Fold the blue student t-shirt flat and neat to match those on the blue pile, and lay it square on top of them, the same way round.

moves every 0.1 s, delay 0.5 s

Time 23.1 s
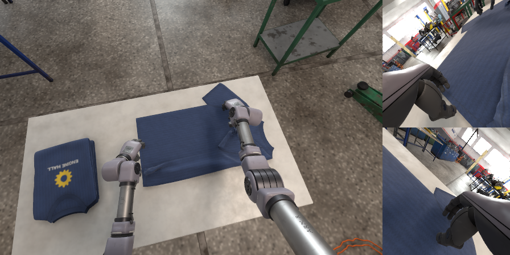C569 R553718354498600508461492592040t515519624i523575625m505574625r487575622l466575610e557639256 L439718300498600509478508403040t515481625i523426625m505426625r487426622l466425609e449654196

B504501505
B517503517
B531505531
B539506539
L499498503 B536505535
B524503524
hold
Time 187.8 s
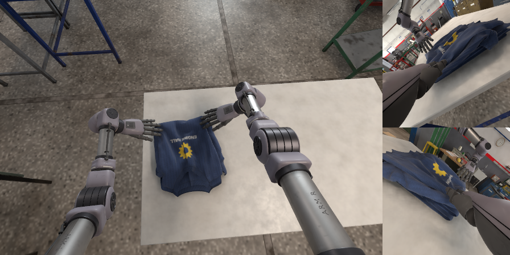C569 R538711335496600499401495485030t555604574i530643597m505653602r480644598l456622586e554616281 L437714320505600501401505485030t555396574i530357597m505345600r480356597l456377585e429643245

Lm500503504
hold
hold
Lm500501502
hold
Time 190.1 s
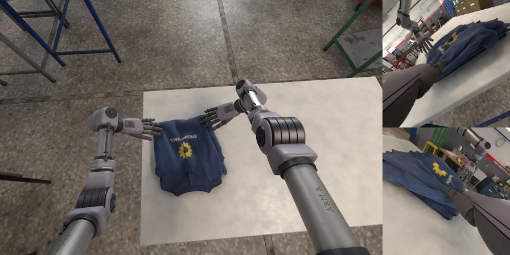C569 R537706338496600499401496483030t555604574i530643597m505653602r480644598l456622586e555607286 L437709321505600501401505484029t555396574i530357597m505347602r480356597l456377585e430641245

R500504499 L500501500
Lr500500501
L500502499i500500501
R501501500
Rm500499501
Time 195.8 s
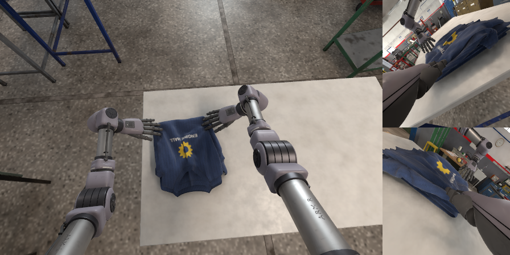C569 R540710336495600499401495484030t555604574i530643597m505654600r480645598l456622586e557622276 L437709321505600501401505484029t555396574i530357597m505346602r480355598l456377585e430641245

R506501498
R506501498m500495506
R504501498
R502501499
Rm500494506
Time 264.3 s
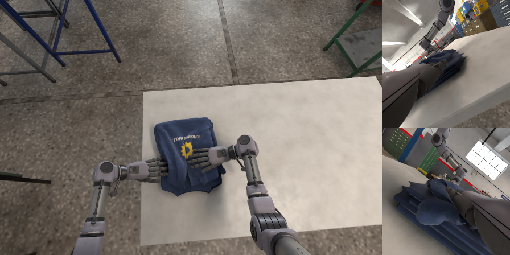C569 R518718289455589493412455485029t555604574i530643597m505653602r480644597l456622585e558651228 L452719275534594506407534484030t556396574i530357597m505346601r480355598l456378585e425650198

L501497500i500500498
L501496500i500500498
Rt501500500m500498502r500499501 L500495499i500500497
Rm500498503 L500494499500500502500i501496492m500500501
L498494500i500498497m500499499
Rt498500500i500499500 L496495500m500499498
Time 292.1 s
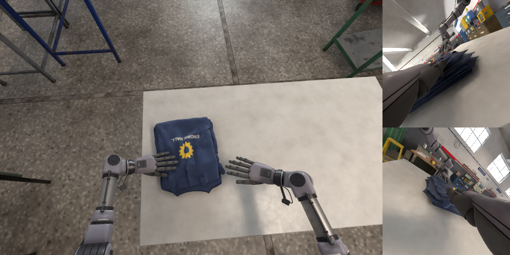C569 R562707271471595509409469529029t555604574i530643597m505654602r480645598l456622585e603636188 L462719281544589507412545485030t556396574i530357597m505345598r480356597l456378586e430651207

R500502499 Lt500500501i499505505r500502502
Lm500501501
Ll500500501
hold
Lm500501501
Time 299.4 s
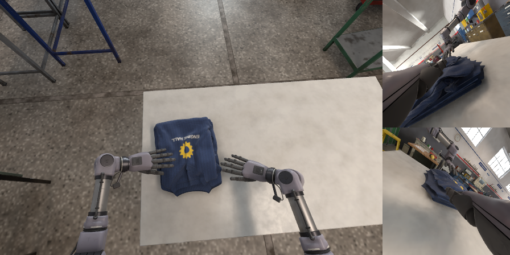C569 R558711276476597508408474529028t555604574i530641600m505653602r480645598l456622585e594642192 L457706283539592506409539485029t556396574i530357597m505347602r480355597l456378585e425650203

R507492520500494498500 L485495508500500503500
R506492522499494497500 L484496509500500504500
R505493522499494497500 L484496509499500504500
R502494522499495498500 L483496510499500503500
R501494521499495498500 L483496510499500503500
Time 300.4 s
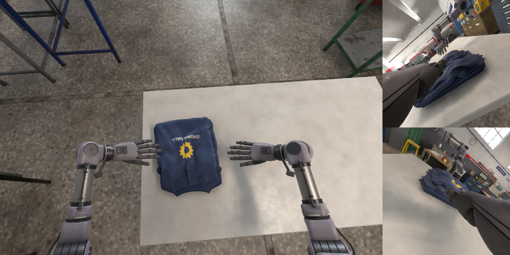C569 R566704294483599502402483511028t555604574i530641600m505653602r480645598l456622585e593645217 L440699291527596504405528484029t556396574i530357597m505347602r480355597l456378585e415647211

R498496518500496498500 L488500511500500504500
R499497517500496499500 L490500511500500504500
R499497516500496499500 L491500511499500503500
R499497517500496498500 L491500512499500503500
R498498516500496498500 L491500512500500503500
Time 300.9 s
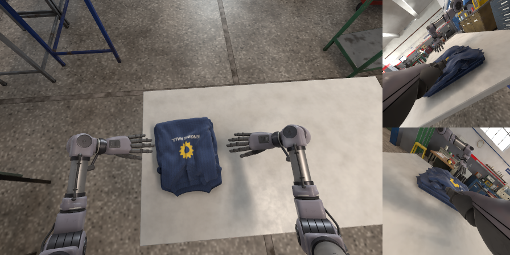C569 R566702304487599500401487501028t555604574i530641600m505653602r480645598l456622585e587645230 L432698297521598503404521484029t556396574i530357597m505347602r480355597l456378585e412645218

R499498515500496499500 L492500512500500503500
R499498514500497499500 L493499512499500503500
R499498514500497498500 L494500511499500503500
R499499513500497498500 L495500510500500503500
R499499512500497499500 L495501509
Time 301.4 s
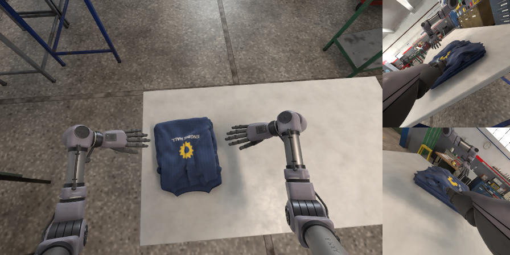C569 R565700314490599499401490492028t555604574i530641600m505653602r480645598l456622585e581643242 L425698304514599502402515484029t556396574i530357597m505347602r480355597l456378585e413644225

R499499511500498499500 L495501509500500502500
R499499510500498499500 L495501509500500502500
R499499508500498499500 L496501507500500502500
R499499504 L499500504
R500500501
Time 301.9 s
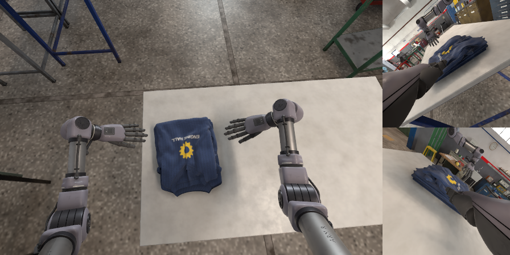C569 R565699321492600498401492487028t555604574i530641600m505653602r480645598l456622585e577639252 L422698310510600501402510484029t556396574i530357597m505347602r480355597l456378585e414642232

hold
hold
hold
hold
R501500500
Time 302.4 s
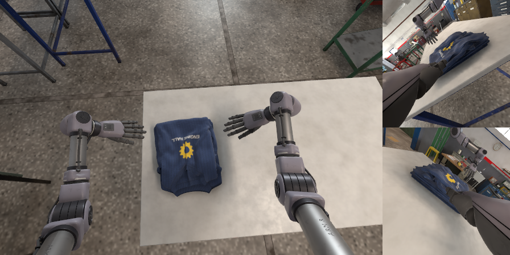C569 R564699325493600498402493484028t555604574i530641600m505653602r480645598l456622585e575637257 L420698313507600501402507484029t556396574i530357597m505347602r480355597l456378585e415641236

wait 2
R497499496500500502500 L503499497500500499500
R494498492500500503500 L508498494500500498500
R493499489499500503500 L511498491500500497500
R491499489499500503500 L512498490500500497500
R490498489500500504500 L512498489501500496500
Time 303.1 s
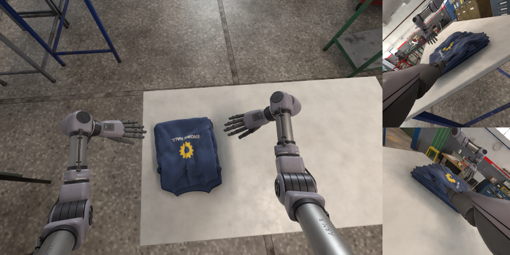C569 R565699325493600498402493484028t555604574i530641600m505653602r480645598l456622585e575637257 L420698313507600501402507484029t556396574i530357597m505347602r480355597l456378585e415641236

R489498487500500505500 L514499488501500496500
R488498485499500505500 L515499487500500496500
R488498485499500505500 L516499487500500495500
R486499484499500505500 L517499486501500494500
R486500483499500506500 L517500484501500495500
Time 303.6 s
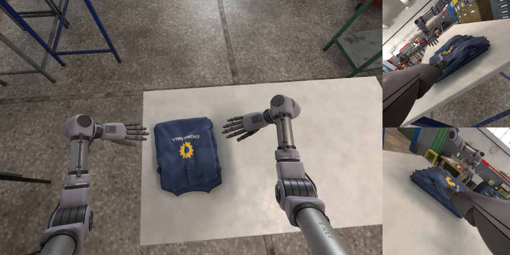C569 R561698320488599497402488484028t555604574i530641600m505653602r480645598l456622585e576640251 L425697309511599502402512484029t556396574i530357597m505347602r480355597l456378585e415643230

R486500483499500506500 L517500484501500495500
R485499483499500506500 L519500484501500494500
R483500481500500505500 L518500482500500495500
R482501479500500505500 L519501480500500495500
R481502477499500505500 L521502478501500495500
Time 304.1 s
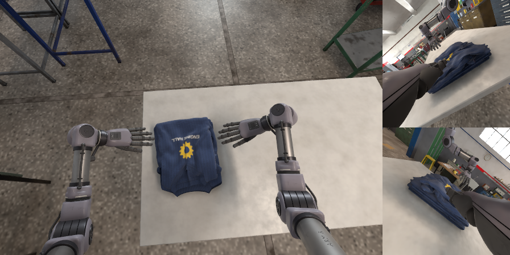C569 R554697312479598496404479484028t555604574i530641600m505653602r480645598l456622585e577644242 L434697302520598503403520484029t556396574i530357597m505347602r480355597l456378585e416646220

R481503477499500504500 L522503477501500495500
R482504479499500504500 L521504478501500496500
R482504480499500504500 L520505479500500496500
R485505483499500504500 L517506481500500496500
R487506486499500504500 L515506484501500496500
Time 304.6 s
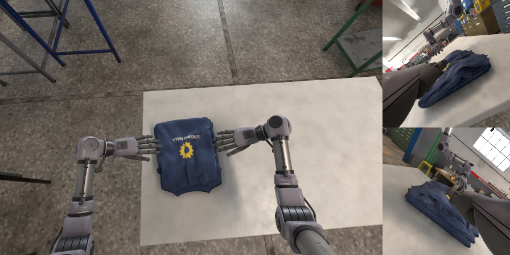C569 R543697300468595495407468484028t555604574i530641600m505653602r480645598l456622585e576648230 L446697291530595505406530484029t556396574i530357597m505347602r480355597l456378585e418648209

R491505491500500503500 L511507488501500496500
R494506495500500503500 L507508492500500497500
R496510498 L505510496500500498500
R498514499 L503512498
R499516499 L501515499
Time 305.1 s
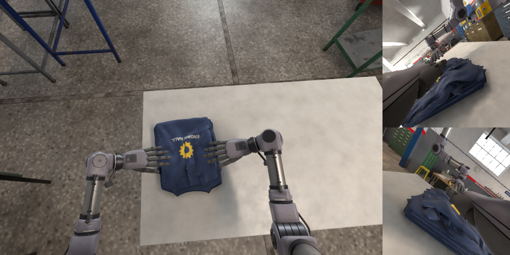C569 R534699289462592493409461485028t555604574i530641600m505653602r480645598l456622585e572651221 L457699280537593506409537484029t556396574i530357597m505347602r480355597l456378585e424650198

R499516499 L501517500
R499516500 L501516500
R500514500 L500514500
R500508500 L500509500
R500502500
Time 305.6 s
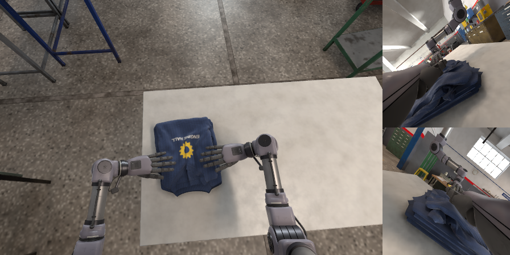C569 R532705288459591493410459485028t555604574i530641600m505653602r480645598l456622585e570651221 L460705277540591507410541485029t556396574i530357597m505347602r480355597l456378585e426650197

R500500500
hold
hold
hold
R500501500 L500501500
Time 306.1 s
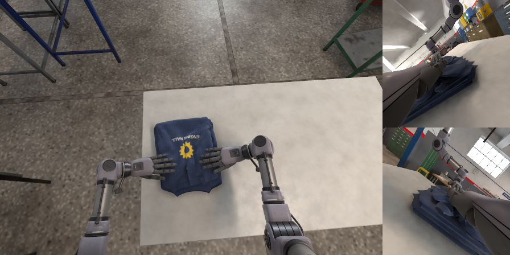C569 R532711288459591493410459485028t555604574i530641600m505653602r480645598l456622585e568651222 L460712277540591507410541485029t556396574i530357597m505347602r480355597l456378585e428651199

R500503500 L500503500
R500504500 L500504500
R500505500 L500504500
R500505500 L500504500
R499505500 L500505500
R499505500 L500505500
R500505500i500502497 L500504500
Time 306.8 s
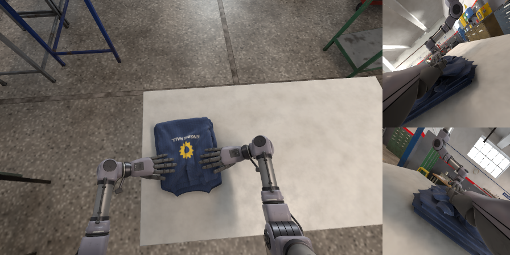C569 R532712288459591493410459485028t555604574i530641599m505653602r480645598l456622585e568651223 L460713277540591507410540485029t556396574i530357597m505347602r480355597l456378585e428651199

R500505500 L501504500
R500505500i500503496 L501504500
R500505500 L500504500
R499505500i500503495 L500505500
R499505499 L500505499
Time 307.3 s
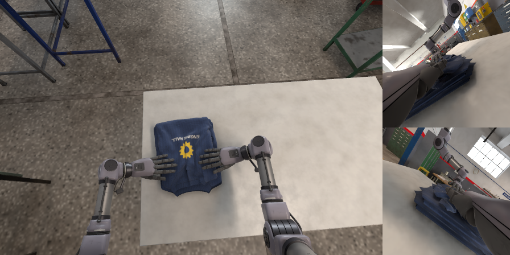C569 R531715288459591493410459485029t555604574i530642599m505653602r480645598l456622585e567651224 L460715277540591507410540485029t556396574i530357597m505347602r480355597l456378585e429651200

R500506499i500502495 L500505499
R500506499i500502495 L500505499
R499506500500499498500i500502495 L500505500
R500506500i500500499 L500506499r500501501
R500507499i500500499m500497504 L500506499m500501502
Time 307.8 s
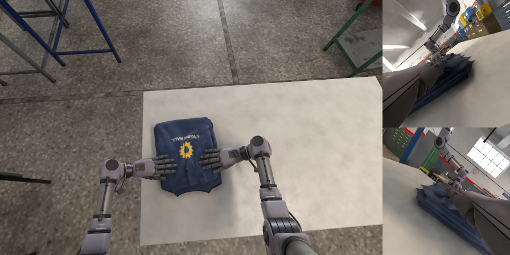C569 R531717288459591494410458485030t555604574i530643598m505654601r480645597l456622585e567651225 L460717277540591507410541485029t556396574i530357597m505347602r480355597l456378585e430651201

Rm500496505 L500506498i500502502r500502502
R500505498i500499501m500495506r500497503 Li500503503m500503503
Ri500498503m500494507r500497504 Lm500503504r500503503
Ri499497505m500493508 Li499504504m500504504r500503504l500501501
Ri499496506r500496505 Lm500504505r500503504
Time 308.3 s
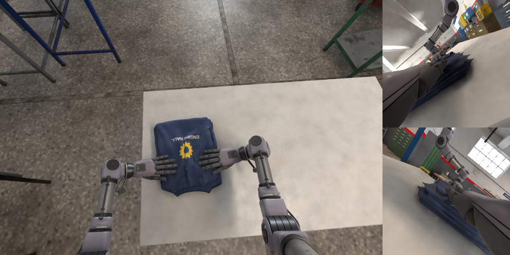C569 R531719288459591493411458484032t555604574i531646592m505656599r480646596l456622585e566651227 L461719277541591507410542485031t556396574i531355595m505345600r480354596l456378585e430651202

Ri499496506m500492509 Lr500504504l500502501
Ri499495507m500492509 Li499504504m500504505r500504504
Rm500492509r500496504 Li499504505m500505505r500504504
Rm500491510
Rr500496504 L499504498m500505505r500504505
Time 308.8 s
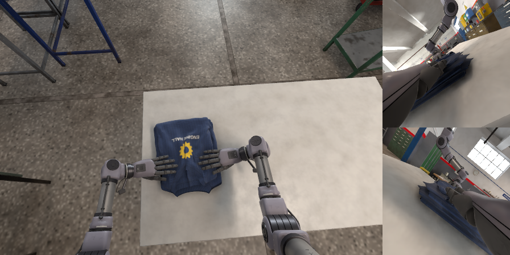C569 R531720288458590494411457484032t555604574i531645593m505656599r480646596l456622585e567651227 L461720277542591507411542485031t556396574i530356595m505345600r480354596l456377585e430651202

Ri500498503m500491510 Ll500501502
Rm500491510r500496504 L499504498i499504505
Rm500490510
Rr500496504 Lm500505505l500501501
Rm500490510
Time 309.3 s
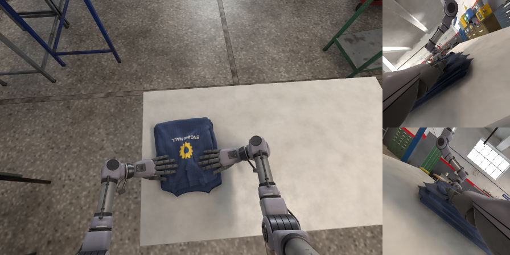C569 R531719288457590493411457484030t556604574i530642597m505655600r480645597l456622585e567651227 L461719278542590508411543485030t556396574i530356596m505346601r480355597l456378585e430651202

Rm500490510
Li499505505m500504505
Rm500490511r500497504
hold
Ri500498502m500489511 Ll500500501
L499505498499500503500
Ll500500501
Rm500489511
Li499504505l500501500
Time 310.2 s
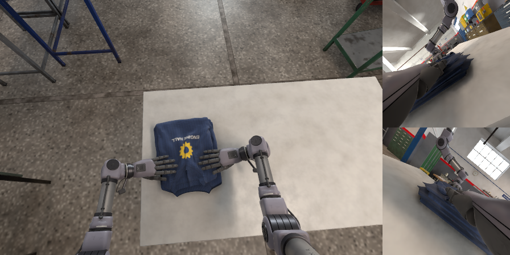C569 R531719288457590493411457484030t556604574i530643598m505654601r480645598l456622585e567651227 L461719278542590508411543485029t556396574i530357597m505347602r480355598l456379586e430651202

Ri500498501
hold
Rm500488511l500499501 Ll500501500
Ll500500499
Rm500488512 Li499504504l500500499
R503506498i500498502r500497503 Ll499497494
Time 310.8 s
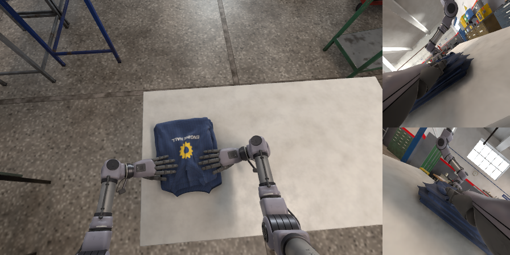C569 R531719288457590493411457484030t556604574i530643598m505654601r480644598l456622585e567651227 L461719278542590508411543485029t556396574i530357597m505347602r480355598l456379587e430651202

R504506498 Ll499497493
R504506498i500498503 Ll499496492
R504506498 L499506498l499497493
R505506499i500499503m500487513 Ll500500499
R506506499l500501500 Ll501502504
R506506498 L499506498l501503506
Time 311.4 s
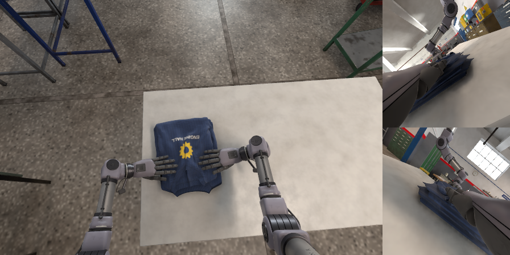C569 R531719288457590494411457484030t556604574i530642597m505654601r480645597l456622586e567651227 L461719278542590508411543486029t556396574i530357597m505347602r480356598l456378585e430651202

R506506498499501496500i500499501 Ll501503505
R506507498m500486513 Ll500501503
Rl500500499 L499506498l500500501
Rm500486514
Ri500499500l500499501 Li499505506m500505506
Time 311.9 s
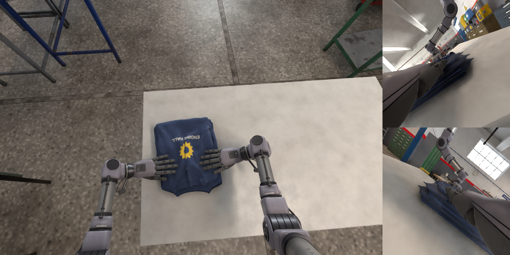C569 R532719288457590494411457484030t556604574i530644596m505654601r480645597l456623585e568651228 L461720278543590508411543486030t556396574i530356596m505346601r480355597l456377583e430651202

Rm500486514
Ri500499500m500485514 Lm500506506
Ri500499500l500499501 Ll500500499
Ri500499499l500499501 Lm500506506l500500499
Ri500500498 Li499506506r501505505l500500499
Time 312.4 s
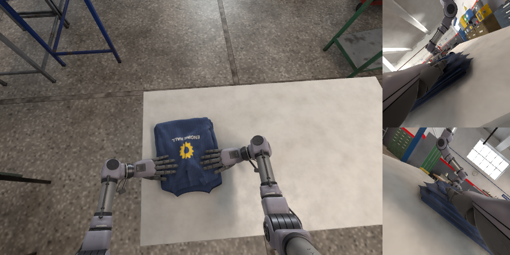C569 R532720288457590493411456484030t556604574i530644596m505654601r480645597l456623584e568650228 L461720278543590508411543486030t556396574i530356596m505346601r480355597l456378586e430651203

Ri500501497m500485514 Lm500506506l500501499
Ri500502496l500499501 Ll500501499
Ri500502495 Ll500501498
Ri500503494 Ll500499497
Ri500503494 Ll499497493
Ri500503493
Rm500484514
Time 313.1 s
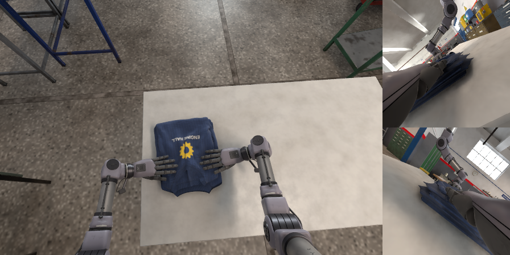C569 R532720288457590493411456484030t556604574i530645596m505654601r480645597l456622585e568650228 L461720278543590508411543486029t556396574i530357597m505347602r480356597l456379587e430651203

Ri500502495m500484515 Ll500498499
Ri499497505 Lm500506507l500502505
Ri499494510r500497504
Ri499494509 Li499506507m500506507
hold
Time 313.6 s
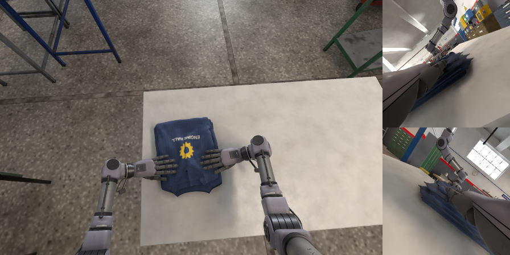C569 R532720288457590494411457484032t556604574i531648589m505654601r480645597l456622585e568650228 L461720278543590508411543486029t556396574i530357597m505347601r480355597l455376580e430651203

R504506498m500483516 Ll500501501
Ri500498502 Ll500501501
hold
Ri500498503 Lr501504506l500501501
hold
